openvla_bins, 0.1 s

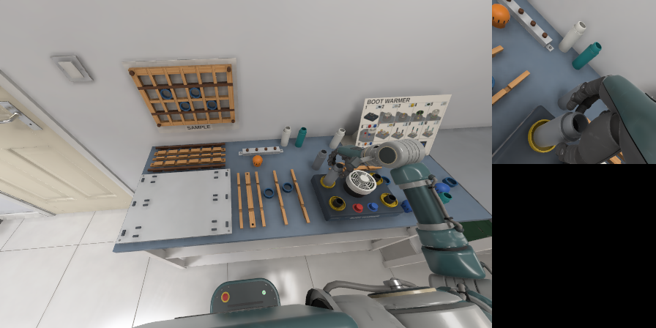R 351 17 632, 1 62 79, -26 -76 60, 46, tips 15 15 124, 24 76 126, 6 76 126, -10 42 58, -22 41 52. Base. Camera 666, 0 -62 -78

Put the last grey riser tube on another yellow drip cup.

128 121 122 128 128 128 141 128 128 128 128 128 128 128 128 128 128 128 129 128 128 129 128 128 128
